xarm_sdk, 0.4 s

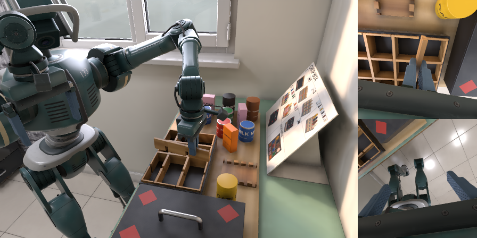R 313 -161 342, 0 0 -100, 0 -100 0, 110. L 489 136 148, 1 0 -100, 21 -98 0, 7. Base. Camera 832 -353 638, -53 66 -53, 80 60 -5
right.set_servo_cartesian([313.3, -161.0, 341.9, -180.0, 0.0, 0.0])
right.set_gripper_position(850)
left.set_servo_cartesian([489.2, 136.4, 148.2, -179.9, -0.6, 11.9])
left.set_gripper_position(54)
base.move(0.0, 0.0, 0.0)

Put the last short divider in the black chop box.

right.set_servo_cartesian([313.5, -160.8, 342.0, -180.0, 0.0, 0.0])
left.set_servo_cartesian([476.2, 128.4, 99.4, -180.0, -0.4, 20.9])
left.set_gripper_position(0)
base.move(-0.1, 0.0, 0.0)
